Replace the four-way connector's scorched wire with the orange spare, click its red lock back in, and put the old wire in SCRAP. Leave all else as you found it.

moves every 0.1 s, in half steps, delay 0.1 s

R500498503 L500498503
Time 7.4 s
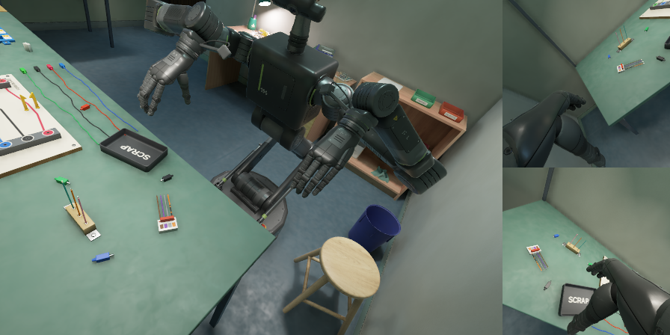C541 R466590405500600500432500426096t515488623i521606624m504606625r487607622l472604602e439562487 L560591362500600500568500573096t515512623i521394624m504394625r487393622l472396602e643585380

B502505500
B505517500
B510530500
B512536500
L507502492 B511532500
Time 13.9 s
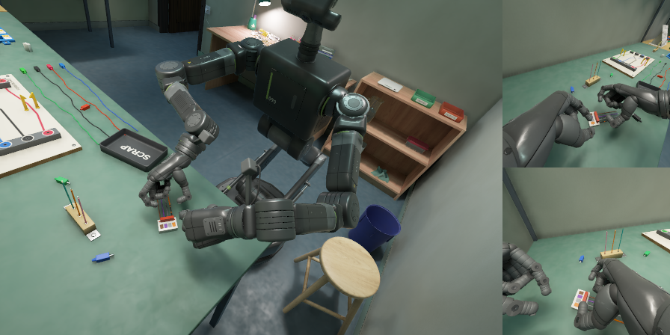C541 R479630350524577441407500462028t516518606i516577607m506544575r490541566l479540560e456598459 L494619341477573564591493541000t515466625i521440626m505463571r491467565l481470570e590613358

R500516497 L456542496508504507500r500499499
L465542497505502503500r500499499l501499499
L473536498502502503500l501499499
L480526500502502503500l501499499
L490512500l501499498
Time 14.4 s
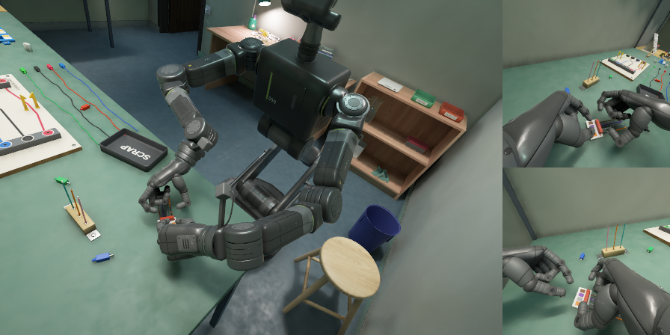C541 R479633349524577440407500463028t516518606i516577607m506544575r490541566l479540560e458600459 L484629339476567570593494537000t515466625i521440626m505463571r491465564l482470568e578614362

hold
hold
Ll501499498
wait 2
Ll501499498
hold
R501496504
Ll501499499
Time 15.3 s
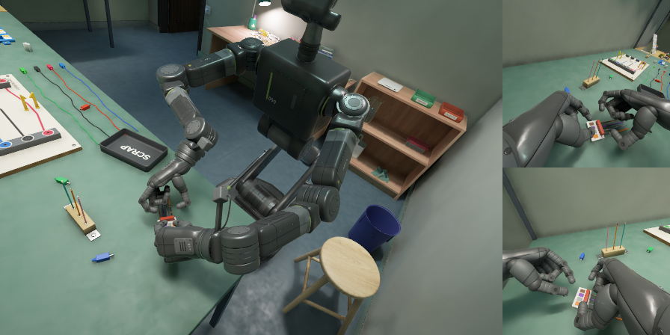C541 R479633349524577440407500463028t516518606i516577607m506544575r490541566l479540560e458600459 L483630339476567570593495537000t515466625i521440626m505463571r491465564l481468564e576614362

Ll501499499
Ll501499499
Ll501499498
hold
L498502507l500499498
R500502500 L496510514
R500510500 L490522523
R499518498 L488532527l501499499
R499520498500502500500 L489536524
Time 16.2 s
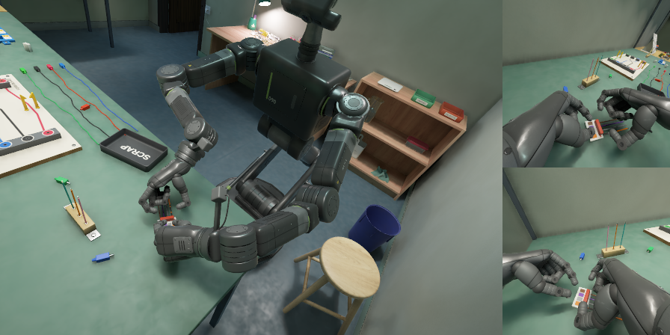C541 R479634349524577440407500463028t516518606i516577607m506544575r490541566l479540560e458601459 L482632341476567570593495537000t515466625i521440626m505463571r491465564l480466561e576615363

R502520499 L493532513l500499499
R503520500 L499526506l500499499
R501520502 L503524500l500499499
R498516501 L506528501
R498512501 L504530502t492502500
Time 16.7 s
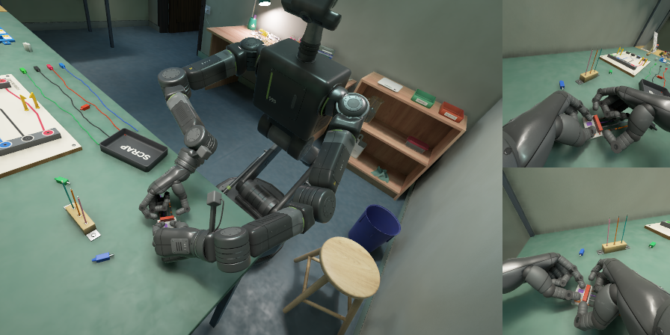C541 R479639348523577440407500463028t516518606i516577607m506544575r490541566l479540560e459603459 L481639343475567570593495537000t520465625i521440626m505463571r491465564l480465559e576619365

R498508501 L504530502t491503500
Lt491504500
Lt491505500
L505530503
Lt492503500
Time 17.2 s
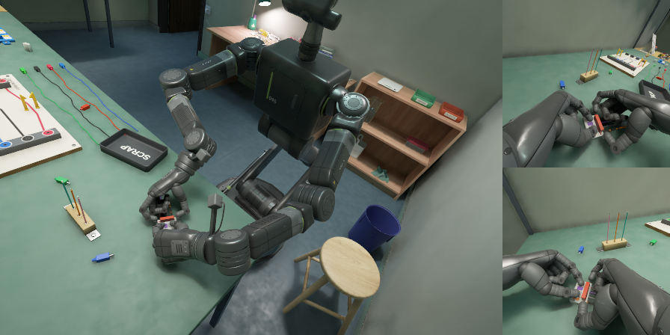C541 R479641348523577440407500463028t516518606i516577607m506544575r490541566l479540560e459605459 L481640343474566571593497537000t521466624i522442625m505463571r491465564l480465559e575618366

Lt494503500
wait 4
R499496498
hold
R502498499 Li499499500
hold
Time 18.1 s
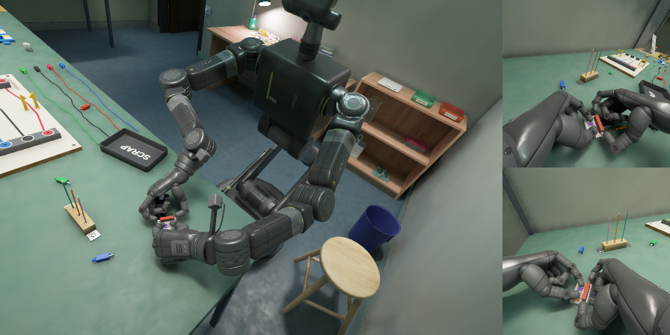C541 R479641348523577440407500463028t516518606i516577607m506544575r490541566l479540560e459604459 L480640343474566571593497537000t521467624i522442625m505463571r491465564l480465559e575619366

hold
R500500500t500502500i500497500
R500502500t501508500i501492500
Rt501511500i501488500
Rt501510500i501488500
Rt500499500i500497500
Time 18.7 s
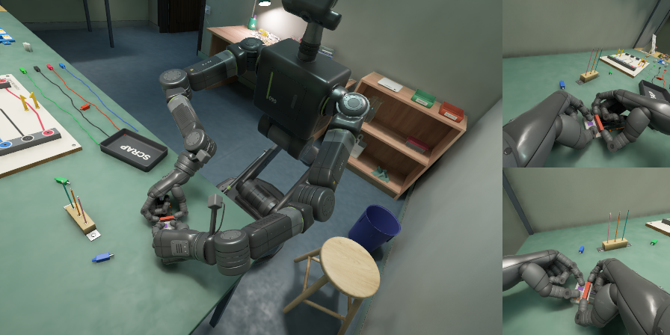C541 R479642348524577440407500463018t517524607i517570607m506544575r490541566l479540560e460605458 L481640343474566571593497537000t522467623i522442625m505463571r491465564l480465559e575619366

R500500500t500503497i501494496m500500498r500500498l500500499
Rt501512494i503486492m500500497r500500497l500500497
Rt502519492i504482489m500500497
Rt502518493i504482490m500500497r500500497l500500497
Rt502521491i504478489m500500497r500500497
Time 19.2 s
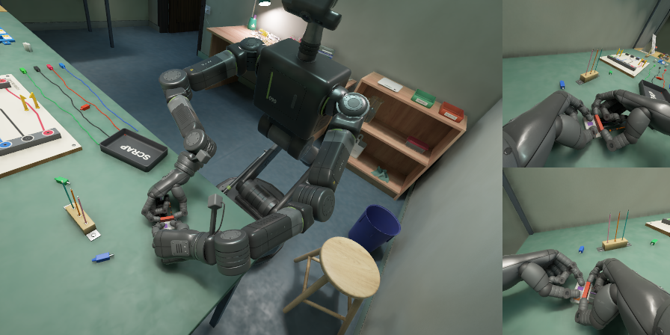C541 R479642348523577440407500463017t517524606i518568607m506544572r490540564l479540557e460605458 L481640343474566571593497537000t522467623i522442625m505463571r491465564l480465559e575619366

R502494499m500500497l501501498
R500492500m500500497r500500497l501501498
R500490500
R500482500m500500497r500500497l500500498
R501474502
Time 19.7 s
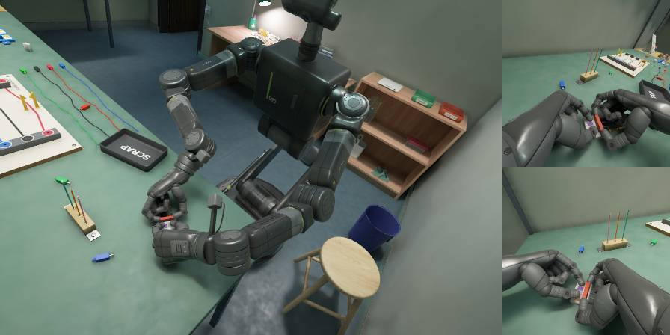C541 R479641348524577440407500463017t517524607i517568608m506544567r491540560l479541554e460605458 L480640343474566571593497537000t522467623i522442625m505463571r491465564l480465559e575619366

R501474502m500500497r499501498l500500498
R498482501
R500484500
Rt501522490m500501499r500501499l500501499
R500494500
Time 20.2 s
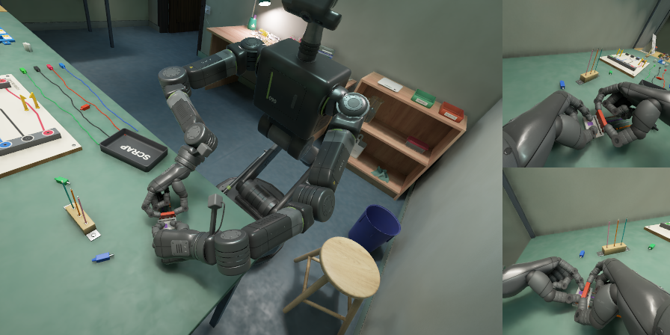C541 R479636348523577440407500463017t518524607i517568608m506544564r490541557l479541552e459602458 L481640343474566571593497537000t522467623i522442625m505463571r491465564l480465559e576619366

hold
Rr500502499
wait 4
R500502500
hold
hold
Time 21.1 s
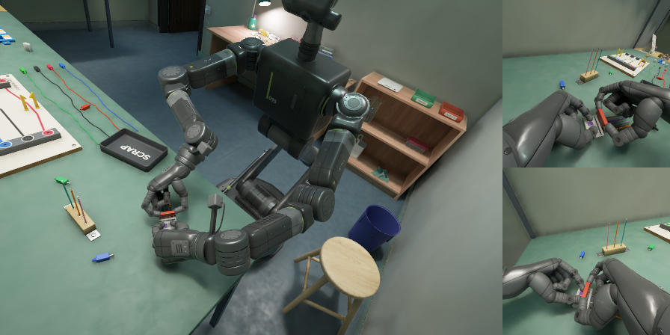C541 R479636348523577440407500463018t518524607i517568608m506545563r490543556l478542551e459602458 L481640343474566571593497537000t522467623i522442625m505463571r491465564l480465559e576619366

hold
R495494507502498503500
R490486510508496507500
R481480512513492513500
R477482513518488519500
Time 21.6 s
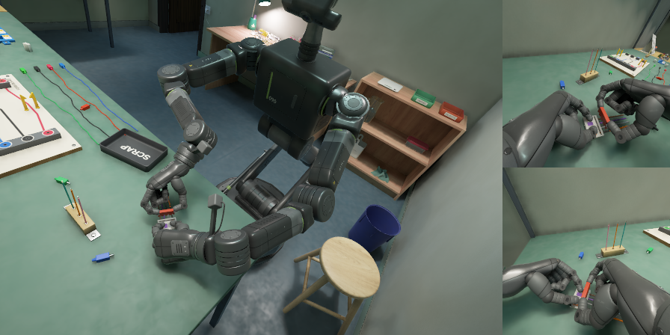C541 R478634349522579443408498462018t518524607i517568608m506545563r490543556l478542551e458601458 L481640343474566571593497537000t522467623i522442625m505463571r491465564l480465559e576619366

R473486511523484525500
R476490509524482527500
R477494506525482529500
R478496505527482527500
R478496505527482527500 L505524503
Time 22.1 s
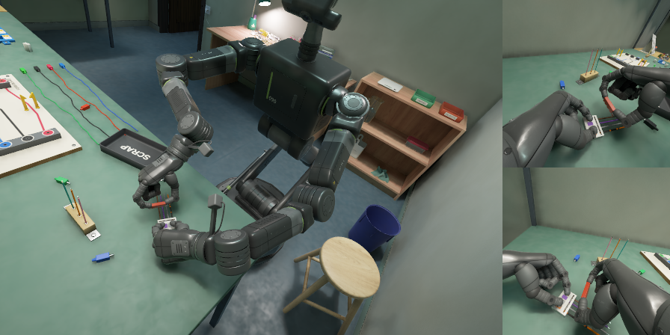C541 R472633352510592462415488448018t518524607i517568608m506545563r490543556l478542551e456592457 L481640343474566571593497537000t522467623i522442625m505463571r491465564l480465559e576619366

R478494505525482529500 L505520503
R477496506525482529500 L505514503498502494500
R477496506524482527500 L504506505
R479498506524482527500t500522490 L502498506
R481498508525482529500 L503490508
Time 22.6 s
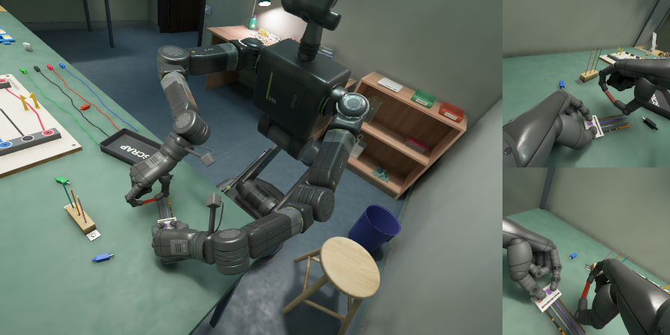C541 R464632354490598485430482431018t518524607i517568608m506545563r490543556l478542551e458583453 L480639343476567571593495536000t520467623i521442625m505463571r491465564l480465559e575618365

R481500508525482529500 L503482508
R481504508525482529500 L503476508
R481510508524482527500 L505476506498498504500
R481512508524482527500 L511484504498496507500t499500500
R481514508524482527500 L518494504499492508500
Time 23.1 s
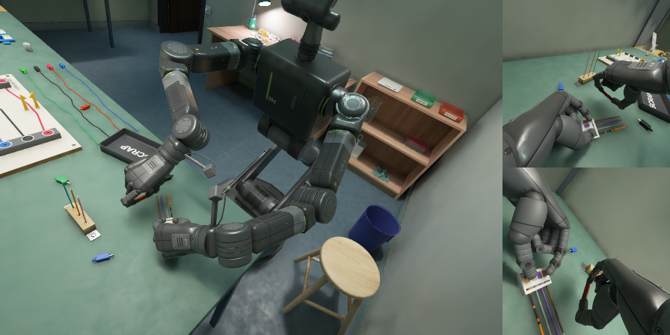C541 R459634356470595501444483419018t516524607i517568608m506545563r490543556l478542551e461579451 L481635344475567570593496537002t515469624i521441625m505463571r491465564l480465559e577618365

R482512506525482529500 L522498505499490511500
R482512506525482529500 L523500507498490514500e543528507
R482512509524482527500e514506486 L521502507497492512500e542526508
R482514509524482527500 L521500507499492511500
R480518510524484527500 L519502505499490511500
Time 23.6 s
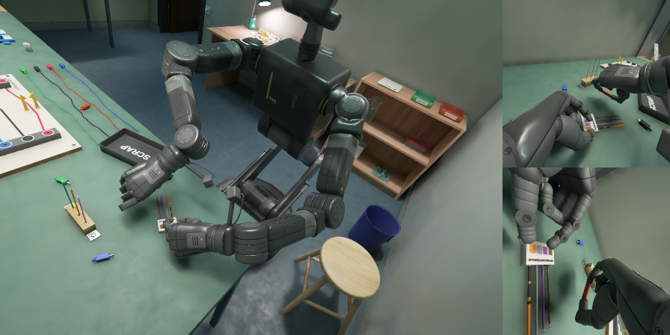C541 R453637358445582514463491408018t516524607i517568608m506545563r490543556l478542551e464578447 L486635345462565566589507545002t515469624i521441625m505463571r491465564l480465559e589626367

R483518508523484525500 L515500506499492508500
R489520506520486522500 L511500504499496506500
R494526505516488518500 L505498503500498503500
R497528502512490516500
R500524503507492509500
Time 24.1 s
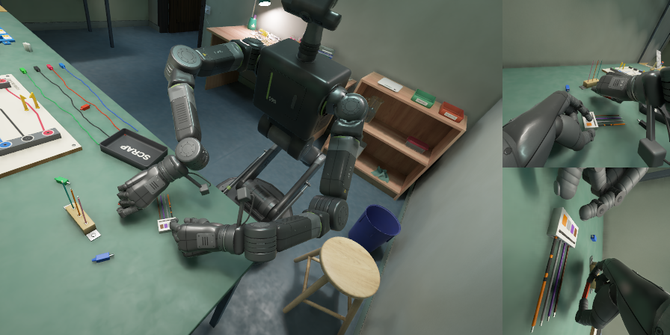C541 R450641359431569519474500404018t516524607i517568608m506545563r490543556l478542551e467579445 L488635345456563564587511548002t515469624i521441625m505463571r491465564l480465559e593629368

R500514503505496506500
R500506503
R502502503
hold
hold
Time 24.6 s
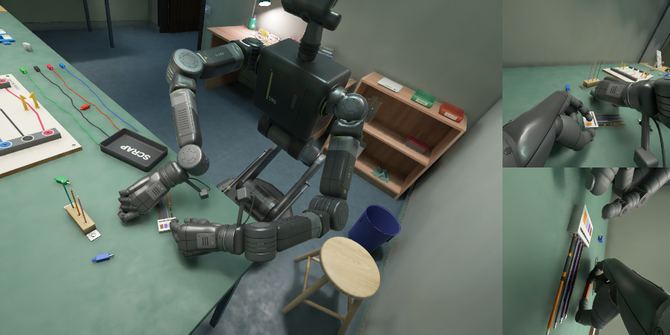C541 R450644359427566520476503403018t516524607i517568608m506545563r490543556l478542551e469581443 L489636345457563564587511548002t515469624i521441625m505463571r491465564l480465559e593629368

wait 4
R501498504
hold
hold
hold
R500500503t501511496i502488494
Rt500501500i500499500
R500502503t500499500i500501500
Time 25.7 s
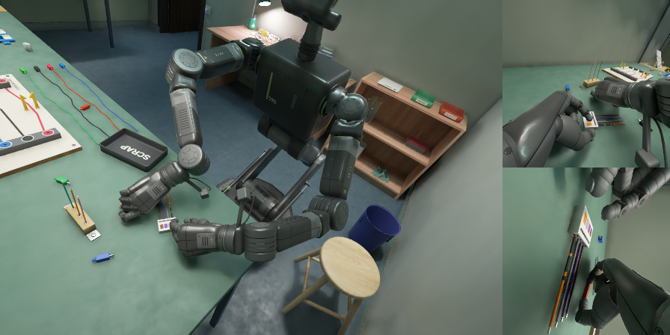C541 R450644359427566520476502403018t517524607i517568608m506545563r490543556l478542551e468581443 L489636345457563564587511548002t515469624i521441625m505463571r491465564l480465559e593629368

Rt500498500i500502500
Rt500497500i500502500
Rt500497500i500503501
Rt497493500i499510500m500499504r500498504l500499503
R500500503i499511500m500500506r500499503
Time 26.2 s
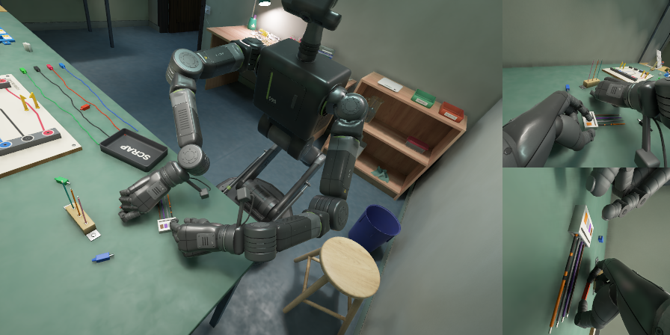C541 R450644359427566520476502403022t516520607i517569608m506545563r490543556l478542551e468581443 L488636345457563564587511548002t515469624i521441625m505463571r491465564l480465559e593629368

Rt500497499i499510500m500500506r500498507l501498506
Rt502501499i499505500m500500506r500499504
R500494503t502502499m500499505r500500504l500500503
R500488503r500500502l500500502
R498476501t500501500i500499500r500499503l500500502
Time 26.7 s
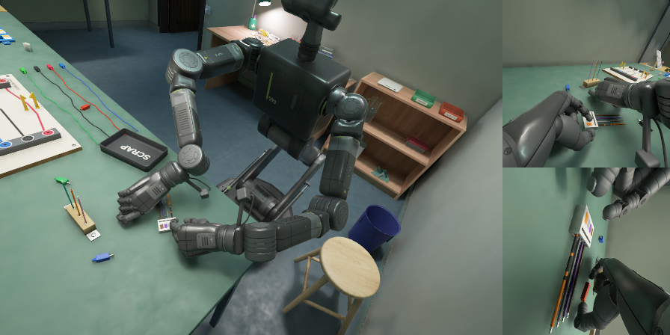C541 R450644359427566520476503403030t516517607i516581607m506544573r490541563l479540557e468581444 L488636345457563564587511548002t515469624i521441625m505463571r491465564l480465559e593629368

R500468503t500504499i501494499r500499501l500499501
R500468503t499500500i501496500m500500501r500499502l500500501
R500474503t500499500
R500484503i500500501
hold
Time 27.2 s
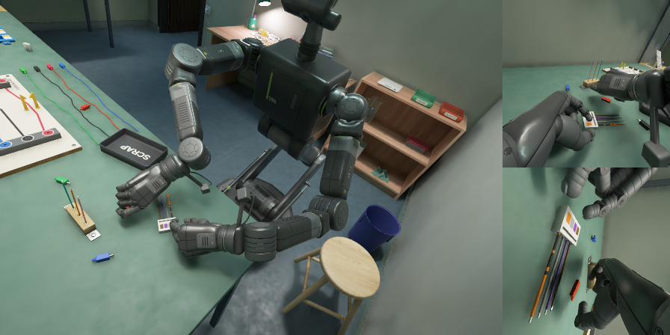C541 R450638359427566520476503403027t516518606i517577607m506544574r490540566l478539559e468578444 L488636345457563564587511548002t515469624i521441625m505463571r491465564l480465559e593629368

hold
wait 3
R501492502496502498500t500503500i500497500 L499498506
R504486502492508493500t501508500i501492500 L497502510
R508482504486514488500t501512500i501488500 L494504515
R515484506481518482500i501488500 L492506519
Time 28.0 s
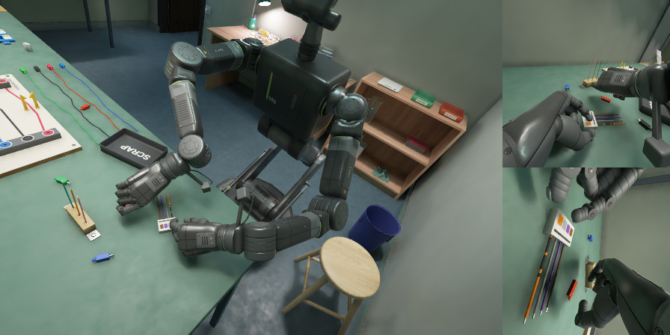C541 R451637359430568520473500404020t516522606i517571608m506544574r490540566l478539560e467577444 L488636346457563564587511548002t515469624i521441625m505463571r491465564l480465559e593630368

R522490505477522480500t501506500i501488500 L492508519
R528494506475524479500i501495500 L494510518
R531498506475526479500t501505500i501496500 L496512514
R529498508474526477500t500505500i500499500 L497512510
R529498508474526477500t500501498i501493497m500500499r500501499l501500499 L499514506
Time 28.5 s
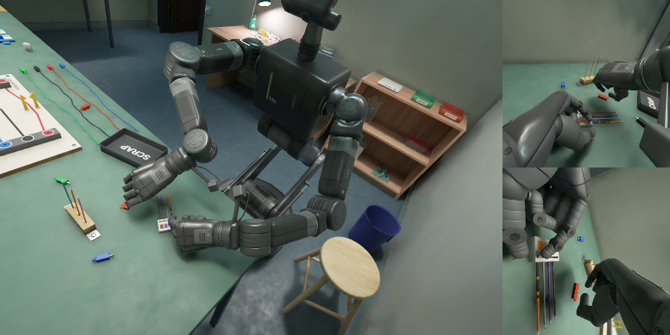C541 R457636360447583517454488412003t518533607i519558608m506544574r490540566l478539560e466577445 L487639350457563564587511548002t515469624i521441625m505463571r491465564l480465559e593632370

R526498507474526477500t500499500i500499500m499500500l501500500 L500516503
R526498507475524479500t500501500 L500518500
R526500507475524479500t501507498i501496498m500500499r500500499l500500499e492522509 L501526502
R529500508474524477500t500501500i500501500m501500500r500500501l500499500 L501528502
R528502506476526476500t499501501l500500501 L501530502
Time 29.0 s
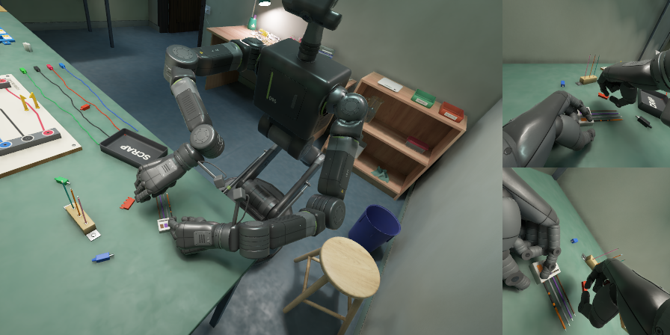C541 R465636361466594506434481428000t518537605i519554606m506544574r490541565l479539559e465580447 L486641350455562564587513548001t515469624i522442624m505463571r491465564l480465559e593633371

R527500505476526476500t499499501m500500501l500500501
R525502506477524477500 Lt499501500
R526500507475524479500 Li499499500
R526500507475524479500 Lt498502500
R527506502477522480500
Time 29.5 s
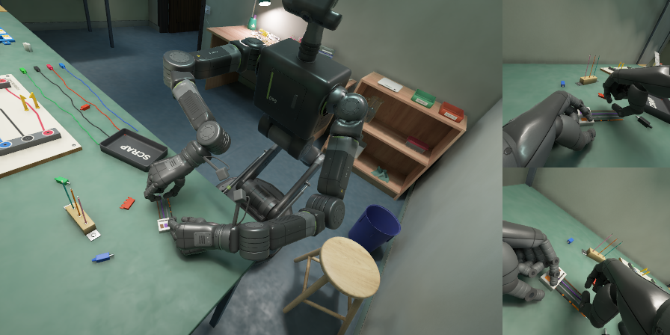C541 R473637362485598491417483448000t517537606i519557608m506544574r490541566l479539560e463585449 L486641350455562564587513548001t516469624i523442624m505463571r491465564l480465559e592633371

R523510494481520482500
R521516488486516486500
R518518484490512490500
R513518484493506495500
R507512489495504497500
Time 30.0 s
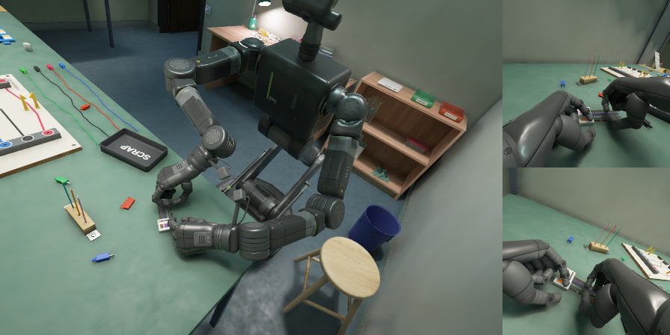C541 R479640359495598479408487462000t517537606i519557608m506544574r490541566l479539560e465590448 L486641350455562564587513548001t516470624i523442624m505463571r491465564l480465559e592633371

R501504494
hold
Li499500500
Lt497502500
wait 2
Ll501500499
hold
R499500498
Ll501501499
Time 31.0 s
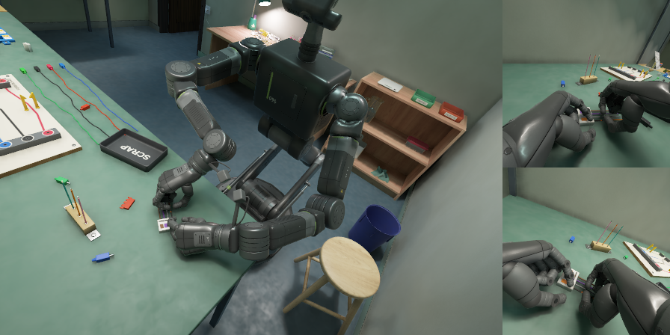C541 R479642358496597478408488464000t517537606i519557608m506544574r490541566l479539560e466592447 L486641350455562564587513548002t516470623i523442624m505463571r491465564l480465559e592633371

hold
hold
R499500498500500503500 Lt497502500i499500500l500499501
R502504496498498504500
R504508492498496507500
R503510490496496508500
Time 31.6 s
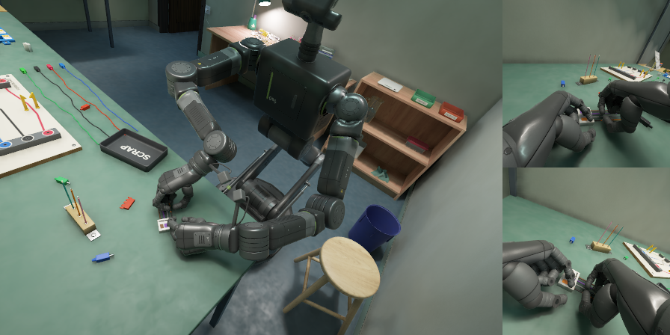C541 R479642357494597477408486463000t517537606i519557608m506544574r490541566l479539560e466592447 L486641350455562564587513548002t516470623i523442623m505463571r491465564l480465559e592633371

R502512493498498507500
R502512496498500504500
R502510499 Li499500500
R499506498 Ll500500501
hold
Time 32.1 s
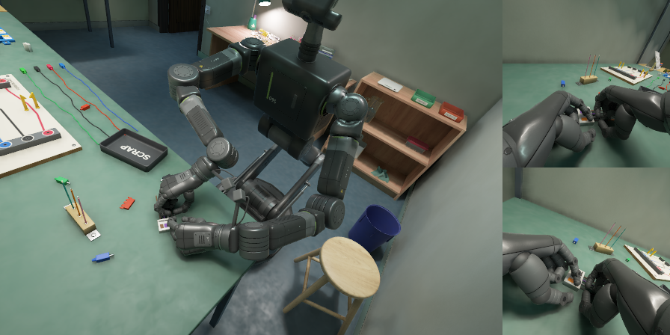C541 R480645356490596475409481462000t517537606i519557608m506544574r490541566l479539560e468593445 L486641350455562564587513548002t516470623i524442623m505463571r491465564l480465559e592633371

L501526504499500496500
Ri499501501
hold
hold
Rt500505500i500496501 Ll501500499
hold
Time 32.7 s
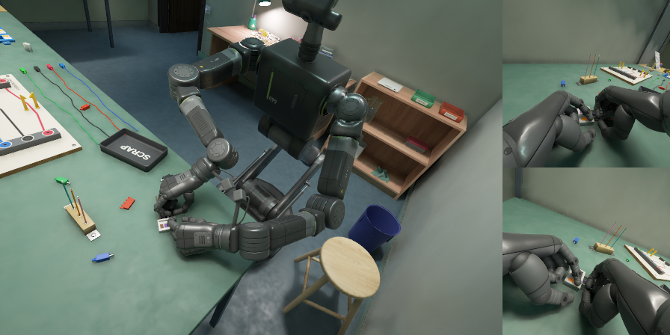C541 R480645356490596475409481462000t517537606i519557607m506544574r490541566l479539560e468593445 L486641350455562564586514548002t517470623i524442623m505463571r491465564l480465559e592633371

Ri500496500 Ll502500498
Rt500501500i500499500 Lt496502500
Rt501506496i501493496m500500499r500500498l500500499 Ll501500499
Rt502514490i503486490m500500497r500500497l500500497 Ll500500501
Rt504519486i505481486
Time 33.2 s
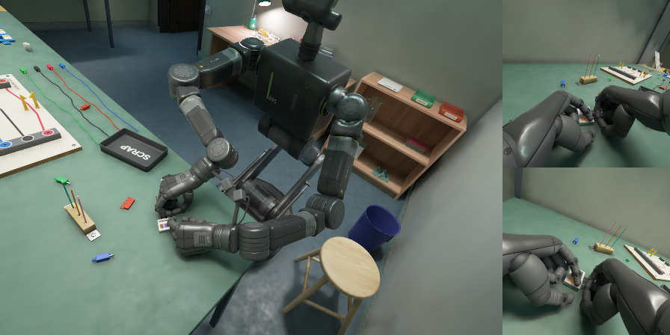C541 R480645356490596475409481462000t517541606i519554608m506543574r490541565l479539559e468593445 L486641350455562564587514548002t516470623i524442623m505463571r491465564l481465558e592633371

Rm500500497r500500497l501500497
Rt503519486m500500497r499500497
Rm500500497l501501498
Rm500500497r500500497l500500498
hold
Rm500500497r500501497l500500498
R497500502 L502526503
R495500504m500500497r500501498l500501498
R492498506 L501526502
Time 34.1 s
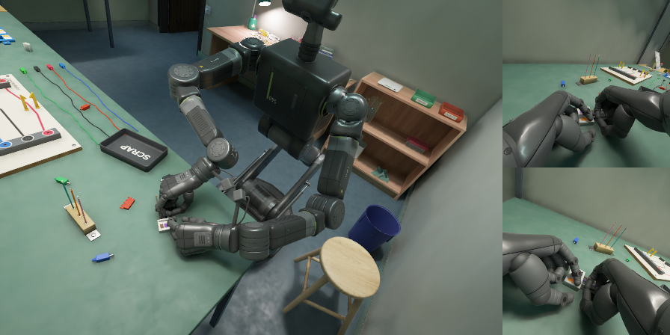C541 R480645356490596475409481462000t517541606i519553608m507544566r490541558l479540553e468593445 L486641350455562564586514548002t516470623i524442623m505463571r491465564l481465558e592633372

R492498509m500501498r500501498l500501499 L503526500
R492498509 L504526499
R491498507t503516489i504484489m500501498l500501499 L503526498
R490498510m500501499r499501499l500501499
R488500514t503518487i504483487
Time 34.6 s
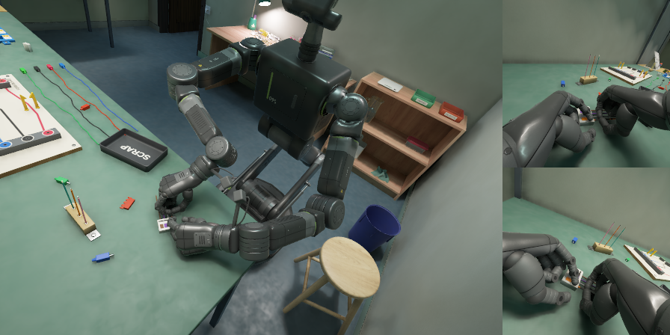C541 R479645357491596475410481462000t518541606i519553608m507545563r490542556l478541551e467593447 L486641350455562564587514548002t517470623i524442623m505463571r491465564l481465558e592633372

R487500516t503520485i505481485 Ll500499501
R486500518
R486500521 Ll499499502
R485500522
R485500522
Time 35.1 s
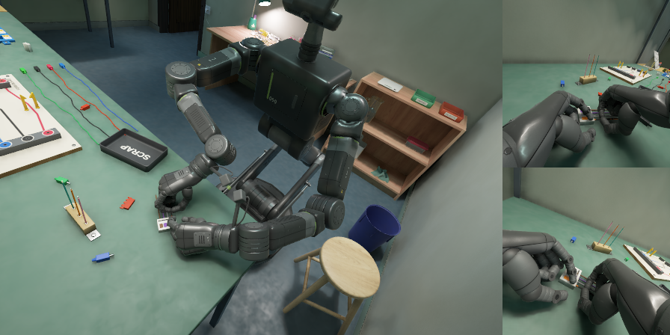C541 R479645358491596475410481461000t521541607i519553608m507545562r490543556l478542551e465593448 L486641350455562564587514547002t517469623i525441624m505463571r491465564l480465559e592633371

R485500520
hold
R490500510
Rt497518486i504483486
Rt497517487i504484488m500499501r500500501l501500501
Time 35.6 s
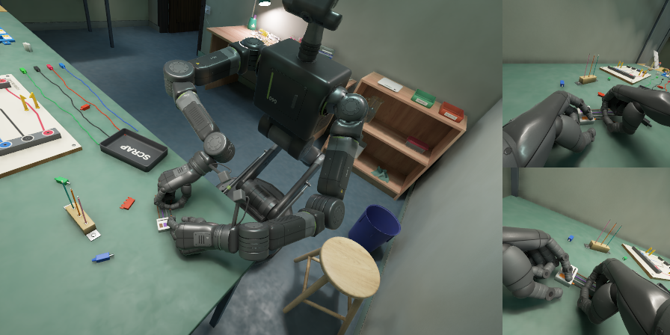C541 R478644360491596475410481461000t522541607i519552608m507545562r490543556l478542551e464593449 L486641350456562564587513547002t517469623i525440624m505463571r491465564l480464560e592633371

hold
Rt497518486i504483487
hold
Rt497519485i504482485
hold
R492500506
R494500505t496517487i504484487r500500499
R497502500t495514489i503486489
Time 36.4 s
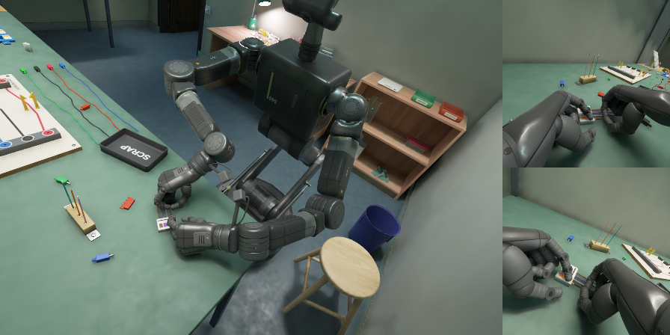C541 R478644360491596475410481461000t522541607i519552608m507544563r490543557l478542552e464593449 L486641350456562564587513547002t517469623i525440624m505463571r491465564l480464560e592633371

R500502497t495513490i503487490m500500501r500500501
R502502493500500500500
R504500492t495514489i503486489m500500502l500499501
R504500492t495514490i503486490m500500501
Rt494510493i502490493m500501499r500500499l500500499
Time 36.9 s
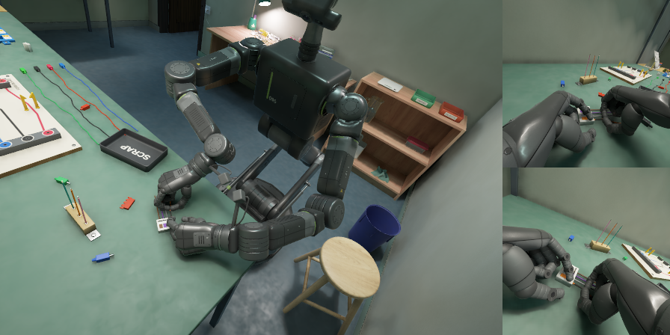C541 R478645359490597476410481462000t521541607i519552608m507544565r490543557l478541552e465593448 L486641350455562564587514548003t517470623i524441624m505463571r491465564l480464560e592633371

Rt495509494i502491494
Rr500501498
Rt498508494i502490493m500500499
hold
hold
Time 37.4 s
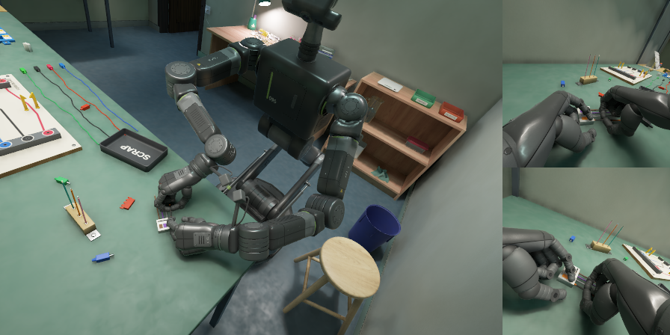C541 R478645359490596475410481462000t517541607i519553608m507545563r490543556l478542551e465593448 L486641350455562564587514548003t517470623i524441624m505463571r491465564l480464560e592633371

hold
hold
hold
R500500497
hold
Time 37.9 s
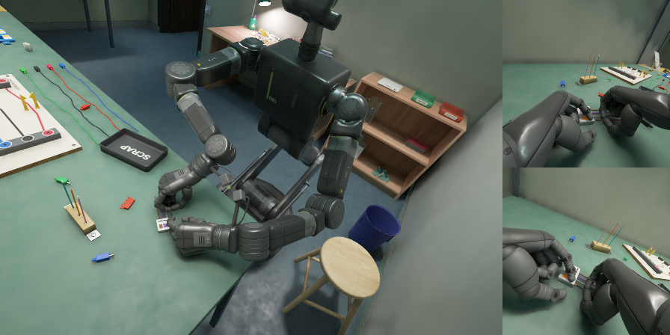C541 R478645359490596475410481462000t517541606i519553608m507545563r490543556l478542551e465593448 L486641350455562564587514548003t517470623i524441624m505463571r491465564l480464560e592633371

hold
R500500500
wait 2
R498500501500498500500
R495500504
R495500507500498500500
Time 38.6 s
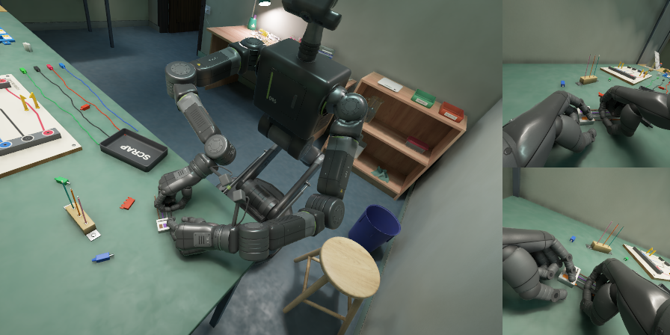C541 R478645359491596475410481461000t517541606i519553608m507545563r490543556l478542551e465593448 L486641350455562564587514548003t517470623i524441624m505463571r491465564l480464560e592633371

R493500508
R491500512t500511493i503488492
R490500513t501513491i503487490e490508513
R490500516t501515490i503485489
R490500516t502517489i504483487
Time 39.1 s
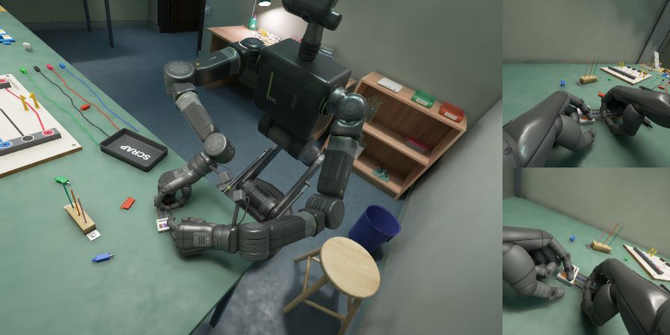C541 R478645360491596475410481460000t516541606i519553608m507545563r490543556l478542551e464593449 L486641350455562564587514548003t517470623i524440624m505463571r491465564l480464560e592633372

R490500516t502519487i504482485
Rt503519486i504481484
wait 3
R492500509
R492500506501500502500
R492500503
